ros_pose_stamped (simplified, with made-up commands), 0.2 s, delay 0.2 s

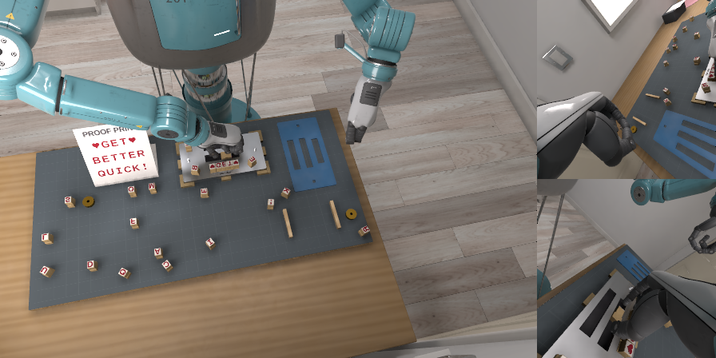R 401 9 47, 0 0 -100, 1 100 0, 21, tips 15 22 124, 15 72 126, 6 44 74. L 482 270 184, 0 0 -100, -91 42 0, 0, tips 17 -42 106, 19 -54 107, 7 -44 68. Base. Camera 868 -30 876, -41 14 -90, 22 97 5
right_pose: {position: {x: 0.4008, y: 0.0088, z: 0.0474}, orientation: {x: 0.005, y: 1.000, z: -0.001, w: 0.000}}
right_gripper: {position: 0.0214}
right_thumb: {thumb_x: 0.0154, thumb_y: 0.0217, thumb_z: 0.1244}
right_index: {index_x: 0.0153, index_y: 0.0720, index_z: 0.1255}
right_middle: {middle_x: 0.0059, middle_y: 0.0440, middle_z: 0.0743}
left_pose: {position: {x: 0.4824, y: 0.2698, z: 0.1845}, orientation: {x: -0.537, y: 0.843, z: 0.001, w: 0.001}}
left_gripper: {position: 0.0000}
left_thumb: {thumb_x: 0.0173, thumb_y: -0.0416, thumb_z: 0.1059}
left_index: {index_x: 0.0189, index_y: -0.0535, index_z: 0.1075}
left_middle: {middle_x: 0.0067, middle_y: -0.0436, middle_z: 0.0679}
base: {forward: 0.0000, left: 0.0000, turn_left: 0.000}

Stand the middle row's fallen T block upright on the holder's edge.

right_pose: {position: {x: 0.4008, y: 0.0083, z: 0.0418}, orientation: {x: 0.005, y: 1.000, z: -0.001, w: 0.000}}
right_gripper: {position: 0.0216}
right_thumb: {thumb_x: 0.0155, thumb_y: 0.0214, thumb_z: 0.1244}
right_index: {index_x: 0.0151, index_y: 0.0721, index_z: 0.1255}
right_middle: {middle_x: 0.0058, middle_y: 0.0440, middle_z: 0.0744}
left_thumb: {thumb_x: 0.0177, thumb_y: -0.0429, thumb_z: 0.1055}
left_index: {index_x: 0.0191, index_y: -0.0523, index_z: 0.1062}
left_middle: {middle_x: 0.0058, middle_y: -0.0437, middle_z: 0.0673}
